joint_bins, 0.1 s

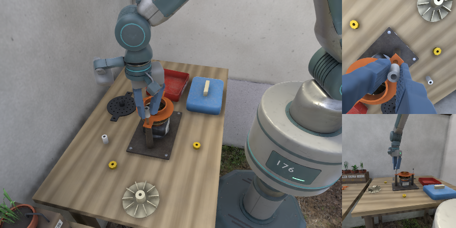R joints 54 28 101 0 51 77, 347 -438 171, 0 1 -100, 75 -66 -1, 15. Torso joints 163. Base. Camera 711 -124 620, -61 -38 -69, -52 85 0

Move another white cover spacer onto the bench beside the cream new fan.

128 125 126 128 133 128 0 128 128 128 128
